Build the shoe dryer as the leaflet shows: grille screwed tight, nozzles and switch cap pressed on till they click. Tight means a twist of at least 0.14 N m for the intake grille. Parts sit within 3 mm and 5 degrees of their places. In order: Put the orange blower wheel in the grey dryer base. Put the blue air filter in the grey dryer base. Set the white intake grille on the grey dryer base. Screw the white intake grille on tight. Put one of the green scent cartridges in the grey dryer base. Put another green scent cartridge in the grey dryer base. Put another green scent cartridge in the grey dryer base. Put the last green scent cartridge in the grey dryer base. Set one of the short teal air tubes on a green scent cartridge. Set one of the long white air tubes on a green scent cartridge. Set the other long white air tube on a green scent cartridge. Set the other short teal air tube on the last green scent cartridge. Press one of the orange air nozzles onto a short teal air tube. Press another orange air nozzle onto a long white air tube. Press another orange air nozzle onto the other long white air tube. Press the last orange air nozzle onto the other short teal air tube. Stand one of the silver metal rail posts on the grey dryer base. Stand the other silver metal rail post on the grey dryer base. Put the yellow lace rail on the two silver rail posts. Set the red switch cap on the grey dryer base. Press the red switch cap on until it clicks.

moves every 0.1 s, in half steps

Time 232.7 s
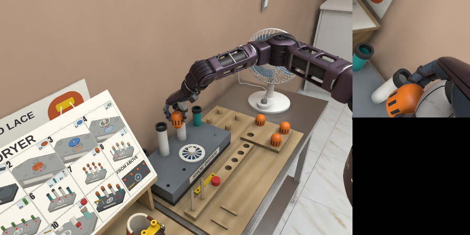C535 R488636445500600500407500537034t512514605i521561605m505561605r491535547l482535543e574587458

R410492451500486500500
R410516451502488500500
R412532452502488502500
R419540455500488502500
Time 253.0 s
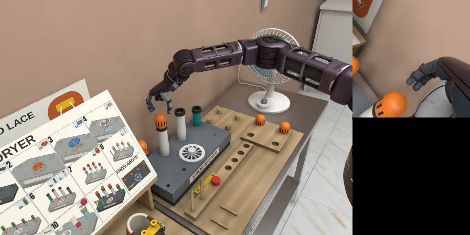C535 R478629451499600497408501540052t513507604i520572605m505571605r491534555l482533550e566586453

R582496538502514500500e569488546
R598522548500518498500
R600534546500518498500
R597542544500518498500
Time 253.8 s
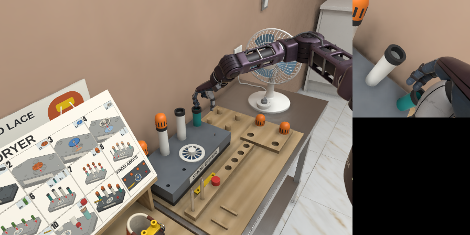C535 R519644472499600498421500562052t513507604i520572605m505571605r491533556l482533550e602591469

R595542545500518498500
R595542545500518498500
R595542545502516500500
R595542545502516500500
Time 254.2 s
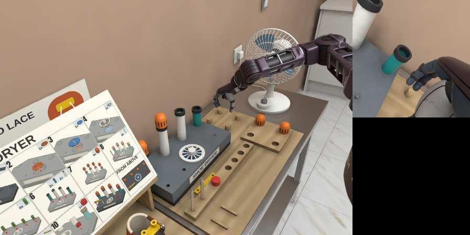C535 R540653482499600499430500571052t513507604i520572605m505571605r491533556l482533550e621595469

R593542545500518498500
R593540543500518498500
R593540545502518500500
R593540545502516500500e563506477
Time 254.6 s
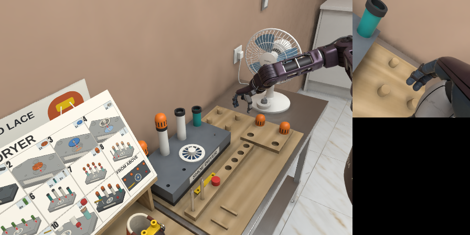C535 R557661491499600499439500579052t513507604i520572605m505571605r491533556l482533550e637596466

R593542545502516498500e557506477
R591542543502518500500e547506479
R587540542502516500500e542504480
R561540529500512500500
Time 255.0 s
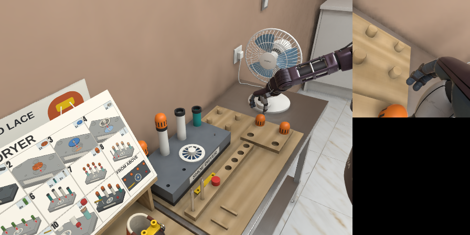C535 R579671502500600500450500586052t513507604i520572605m505571605r491533556l482533550e648597461

R533536515
R513522504
R502508500
hold
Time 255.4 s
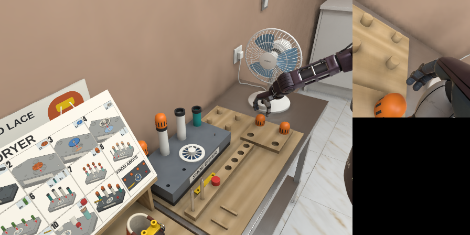C535 R582675503500600500451500587052t513507604i520572605m505571605r491533556l482533550e648598461

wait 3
R496498499
R494498499
hold
hold
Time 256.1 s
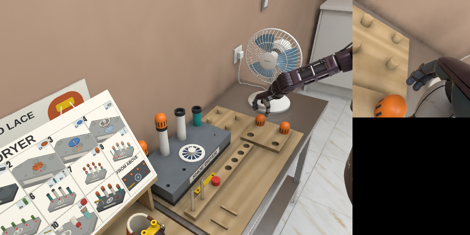C535 R581675504500600500451500587052t513507604i520572605m505571605r491533556l482533550e648598461

hold
R500514498500502500500
R500530500
R500538500502502498500
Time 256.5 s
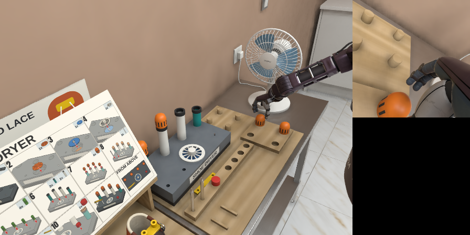C535 R581679504500600500452500588052t513507604i520572605m505571605r491533556l482533550e646598462

R500538500t500504500i500496500m500496500
R500536498t500508500r500500499
R500530498t500503500r500501500
R500518498t500510499i499495499m500495499r500500499l500500499
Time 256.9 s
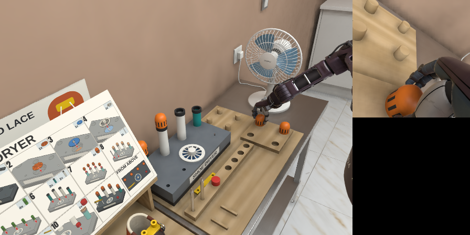C535 R582686504500600500452500588043t513512604i520568605m505568605r491534555l482533550e641599464

Rt500499500i500499500m500499500r500500501l501500500
Ri500501500m500501500
Rt500503500i500498500m500498500
Rt501516497i499491499m500492498r500500498l500500499
Rt502527493i499486498m500487497l500500498
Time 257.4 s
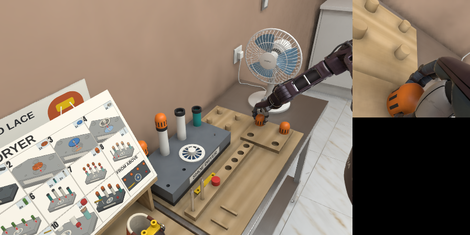C535 R582687504500600501452500588039t513514604i520566605m505566605r491534556l483533550e640599465

Rt500504500i500498500m500498500r500500499l499500500
Rt501514497i499493499m500493498r500501499l500500499
Rt502525493i499487498m499488497r500500498l500501498
Rt503529491i499485497m499486496l501501498
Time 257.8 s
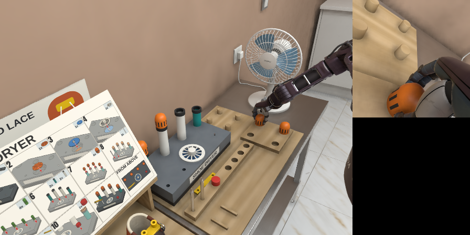C535 R582687504500600501452500588036t513516604i520564605m505565605r492534554l482533549e640599465

Rt503530491i499484497m500485496r500500498l501501498
Rr500500498l501501498
Rt503530490r500500498
Rr500500498l500500498
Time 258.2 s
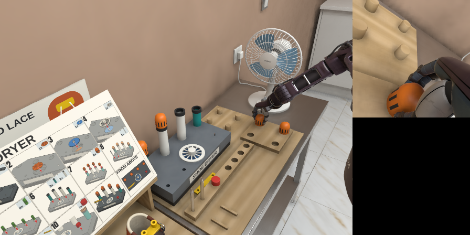C535 R582687504500600501452500588035t513517605i521564605m506564605r492534551l482534546e640599465

R498496498
R498478498r500501498l500500498
R493456497
R472440488500496500500
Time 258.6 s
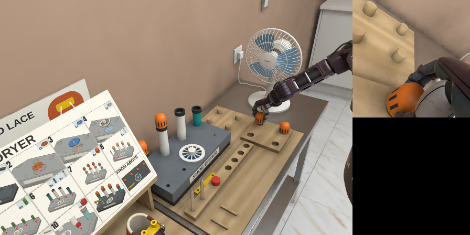C535 R581684504501600501452500588035t513517604i521564605m506564605r492534549l482534544e643598464

R446434478500490500500i497484496r500501499l500501499
R423438471500488500500
R411444469500486500500
R406448465500484500500
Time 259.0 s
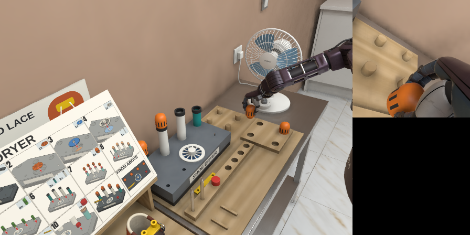C535 R566669498500600501445500584035t513517604i520564605m506564605r492535548l482535543e640597465

R406448465500486500500r500501499
R404446464500486500500
R406448465500484500500
R406446465500484500500
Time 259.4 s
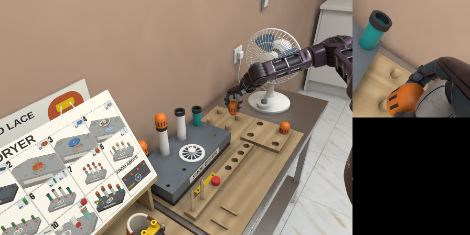C535 R549659492500600501437500578035t513517604i520564605m506564605r492536547l482535543e627596468

R408446465500486500500
R408448465500486502500
R408446465500484502500
R408446465500484500500
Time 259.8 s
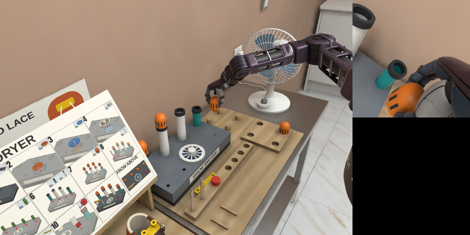C535 R526647484500600500428500569035t513517604i520564605m506564605r492536547l482535543e611593469

R408446465500486500500
R408448465500486502500
R408452463500484502500
R406458463500484500500e415478474
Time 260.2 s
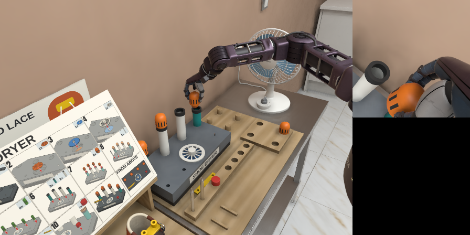C535 R506636476500600500420500560035t513517604i520564605m506564605r492536547l482535543e592590466

R414470466500486500500e417478470
R444498476e450496479
R478524489502498502500
R496520499
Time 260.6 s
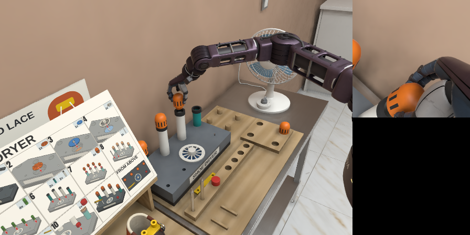C535 R493634471501600500417501555035t513517604i520564605m506564605r492536547l482535543e580588462

hold
hold
hold
hold
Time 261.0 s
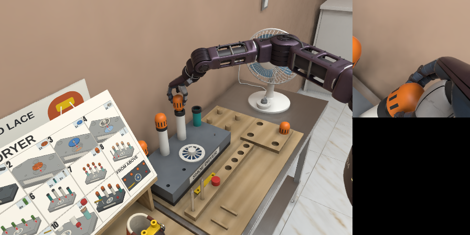C535 R492636472500600500417500555035t513517604i520564605m506564605r492536547l482535543e580589462

R504500497
R506498497
hold
hold
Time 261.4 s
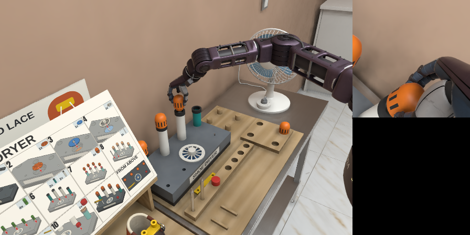C535 R493636472500600500417500555035t513517604i520564605m506564605r492536547l482535543e581589462

R501498496
hold
R502500498
R502502500496500501500
R502506502494500501500
R502508502
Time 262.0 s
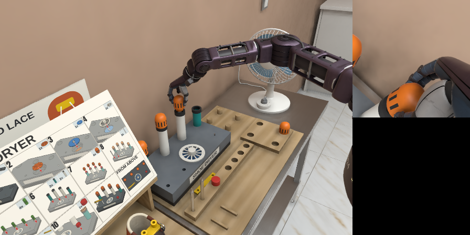C535 R493637472500600498417501555035t513517604i520564605m506564605r492536547l482535543e581589462

R502510500
R502514498
R501516496
R501510496
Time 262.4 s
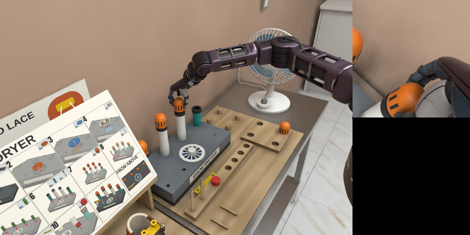C535 R493640472500600497417501555035t513517604i520564605m506564605r492536547l482535543e581591462

hold
hold
hold
R502504498
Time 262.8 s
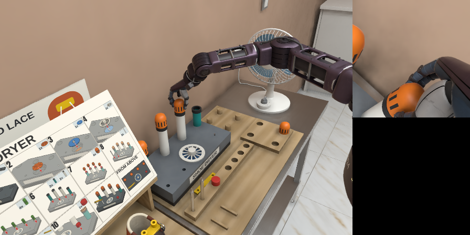C535 R493641472499600497416501555035t513517604i520564605m506564605r492536547l482535543e581591462

R500508498
R502510498
R502512498
R502512498
hold
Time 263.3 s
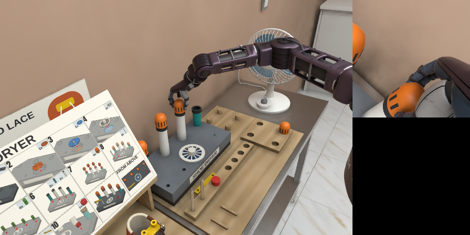C535 R493641472499600498416500555034t513517604i520564605m506564605r492536547l482535543e581592462

R502508498
R502502498
R502498498
R502494498
R502494498
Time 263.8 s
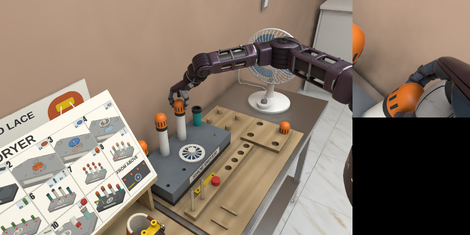C535 R493641472499600498417501555035t513517604i520564605m506564605r492536547l482535543e581591462

hold
hold
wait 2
R502500498
R502502498t503523494i499488498m499489497
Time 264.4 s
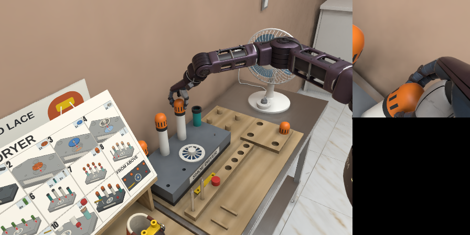C535 R493641472499600497416501555035t513517605i520564605m506564605r492536547l482535543e581591462

Rt501508498i500496499m500496499
Rt500499500i500501500m500501500
Rt500497500i500503500m501503500
Rt500496500i500505500m500505500
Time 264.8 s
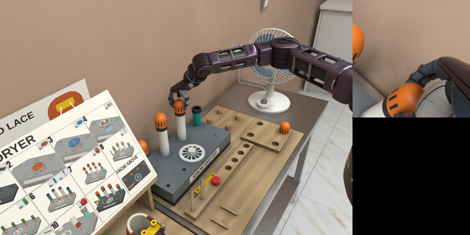C535 R493641472499600497416501555039t513514605i520566605m505566605r492536547l482535543e581592462

Rt500493500i499506500m500506500r500498502l500499503
Rt499495500i500503500m500503500r500498505
Rt499498500i500499500m500499500r500499504l500498505
Ri500498500m500498500r500500503l500500503
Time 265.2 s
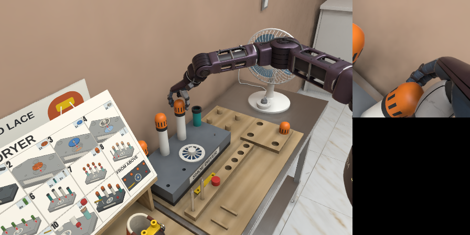C535 R493641472500600497417501555049t513509605i520570605m505570605r492534550l482534545e581592462

Rt500501500r500500502l500500502
Rl500500501
Rr500500502l500500501
R499494496l500500501
R501478496r500500502l501499502
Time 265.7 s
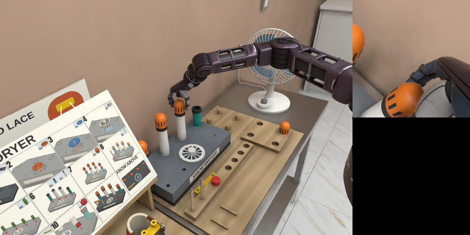C535 R493641472500600497417501555046t513510605i520569605m505569605r492534554l481534548e581591462

R502458498
R506442499
R514440498t500497500i500503500m500503500e515472504
R549462503500504500500e543478516
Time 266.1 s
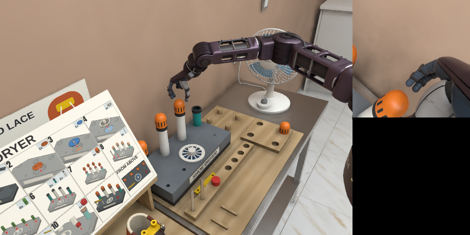C535 R494630472499600498416501555047t513509605i520569605m505569605r492534555l482533550e582587463

R584492508500510498500t500498500
R603514511500512500500
R605528511500512500500
R604538509500512498500
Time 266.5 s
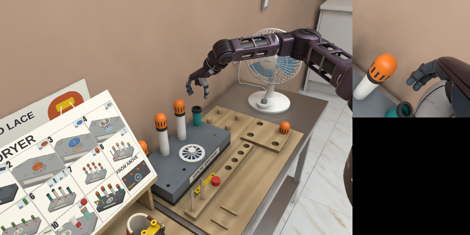C535 R514632475499600498421500561052t512507605i520571605m505571605r492534555l482533550e601588468

R602544509500512498500
R600546510502512498500
R598544510502512498500
R600544510500512500500
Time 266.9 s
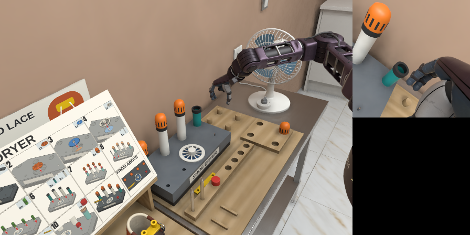C535 R536642478500600499427500568052t512507605i520571605m505571605r492534555l482533550e621594469

R598542510500512500500
R598542510500512498500
R598544510500512498500
R598544510500512498500
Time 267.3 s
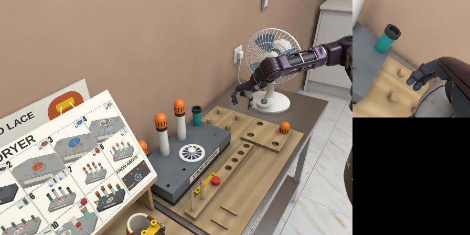C535 R554650480499600499433500574052t512507605i520571605m505571605r492534555l482533550e640596465

R598544510500512500500e583510460
R598544510500512500500e578508456
R598544510500512498500e574508453
R598544510502512498500
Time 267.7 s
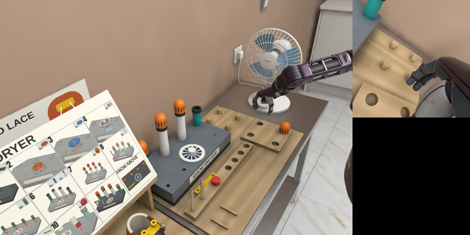C535 R579661483500600499440500580052t512507605i520571605m505571605r492534555l482533550e658598456

R596544510502512500500
R595542510500512500500
R586540510500510498500
R559540505500506498500
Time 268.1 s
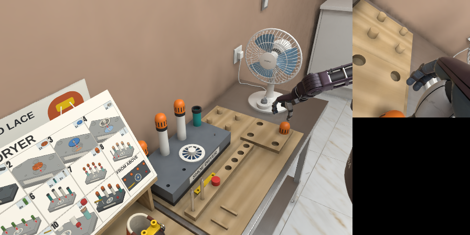C535 R599670486500600500447500585052t512507605i520571605m505571605r492534555l482533550e670597445

R531536502500504500500
R510522501
hold
hold
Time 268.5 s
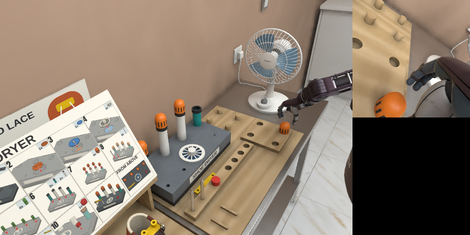C535 R604675486500600500449500586052t512507605i520571605m505571605r492534555l482533550e671599444

hold
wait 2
R494500501e500508500
R492500501
hold
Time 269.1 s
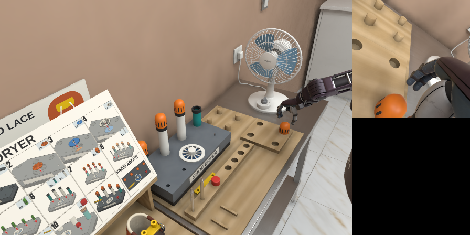C535 R603675486499600500449500586052t512507605i520571605m505571605r492534555l482533550e671600444

hold
hold
R498514500502500498500
R498530500
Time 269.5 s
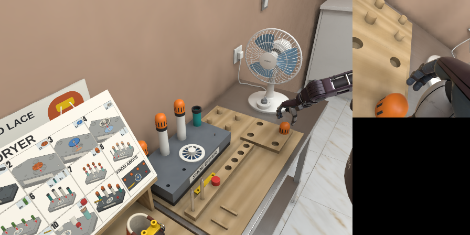C535 R603677487500600500449500586052t512507605i520571605m505571605r492534555l482533550e671601444

R498538500
R500538500t500504500i500496500m500496500
R498536498t501508500
R498532498t500503500
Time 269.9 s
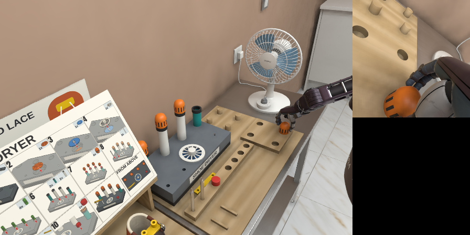C535 R603686487500600500449500586044t513512605i520568605m505568605r492534555l482533550e669605446

R498518498t501511499i500495500m500495499l500500499
Rt500499500i500499500m500499500l500501500
Ri500501500m500501500l500501500
Rt500503500i500498500m500499500
Rt501517497i499491499m500492499r500500499l500500499
